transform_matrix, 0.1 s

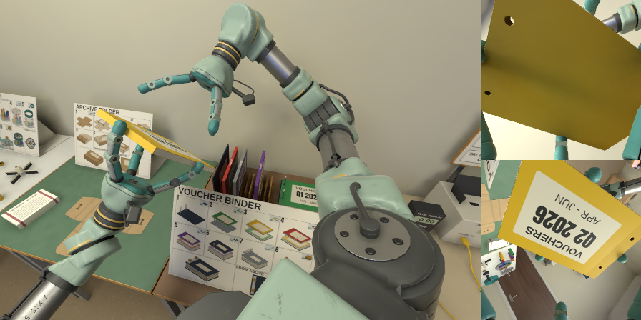R 434 -296 483, 2 75 -66, -16 65 74, 142, tips 0 -109 127, 96 55 129, -95 55 129. L 428 -220 480, -2 -76 65, -78 -39 -48, 142, tips 0 92 140, 76 -43 142, -81 -45 140. Base. Head -49 40. Camera 82 -68 724, 50 -57 -65, -75 -66 0
right matrix: -0.987 -0.160 0.019 0.434 -0.091 0.650 0.755 -0.296 -0.133 0.743 -0.656 0.483; gripper: 0.142; thumb: 0.000 -0.109 0.127; index: 0.096 0.055 0.129; middle: -0.095 0.055 0.129
left matrix: -0.623 -0.782 -0.015 0.428 0.512 -0.393 -0.764 -0.220 0.591 -0.484 0.645 0.480; gripper: 0.142; thumb: 0.000 0.092 0.140; index: 0.076 -0.043 0.142; middle: -0.081 -0.045 0.140
base: 0.000 0.000 0.000
head: -0.853 0.704

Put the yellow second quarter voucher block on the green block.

right matrix: -0.988 -0.156 0.015 0.433 -0.090 0.644 0.760 -0.270 -0.128 0.749 -0.650 0.462; thumb: 0.000 -0.108 0.128; index: 0.095 0.055 0.129
left matrix: -0.624 -0.781 -0.018 0.428 0.513 -0.392 -0.763 -0.220 0.589 -0.486 0.646 0.480; thumb: -0.003 0.071 0.148; index: 0.068 -0.040 0.145; middle: -0.057 -0.022 0.150
